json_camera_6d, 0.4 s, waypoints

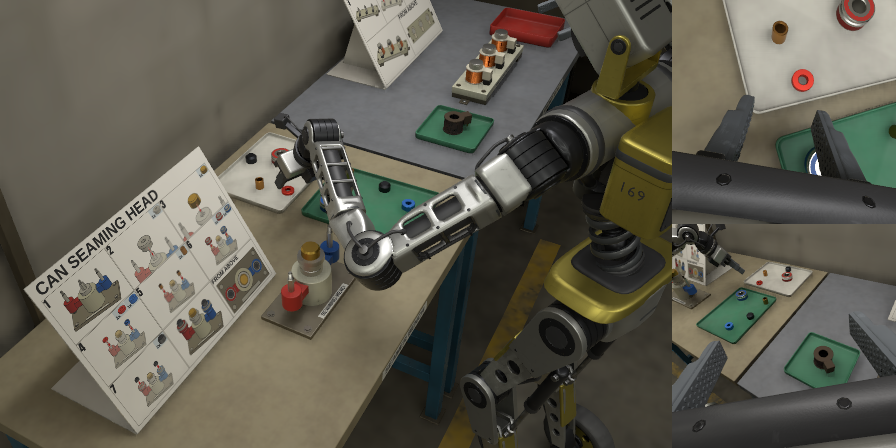R 484 -453 1583, -93 35 13, -17 -70 69, 110. L -95 -100 1529, -32 33 89, 81 -39 44, 52. Base. Camera 1004, -1 -76 -65
{"right": {"position": [0.484, -0.453, 1.583], "rotation": [-0.334, -0.620, -0.710, -0.165, -0.703, 0.692], "gripper": 0.110}, "left": {"position": [-0.095, -0.100, 1.529], "rotation": [-0.490, -0.860, 0.140, 0.809, -0.390, 0.440], "gripper": 0.052}, "base": [0.000, 0.000, 0.000]}

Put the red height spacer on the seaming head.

{"right": {"position": [0.485, -0.453, 1.583], "rotation": [-0.334, -0.620, -0.710, -0.166, -0.703, 0.692], "gripper": 0.110}, "left": {"position": [-0.109, -0.121, 1.598], "rotation": [-0.536, -0.835, -0.123, 0.645, -0.499, 0.579], "gripper": 0.054}, "base": [0.000, 0.000, 0.000]}
